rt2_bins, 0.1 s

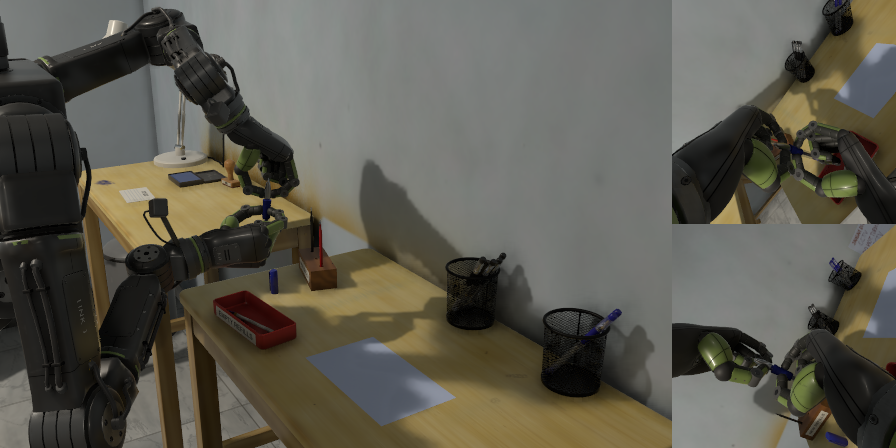R 406 -51 197, 78 59 23, 61 -79 -6, 2, tips 18 33 107, 19 55 109, 6 45 63, -10 43 56, -22 42 51. L 404 -48 216, -3 11 -99, -96 28 6, 1, tips 18 -34 106, 20 -55 108, 7 -45 63, -10 -43 56, -22 -42 50. Base. Camera -32 -1092 564, 45 83 -33, 88 -48 -2

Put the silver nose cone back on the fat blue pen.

0 128 128 128 131 127 147 255 128 128 128 128 128 128 128 128 128 128 128 128 128 128 128 128 128 128 124 129 93 255 128 128 128 128 128 128 128 128 128 128 128 128 128 128 128 128 128 128
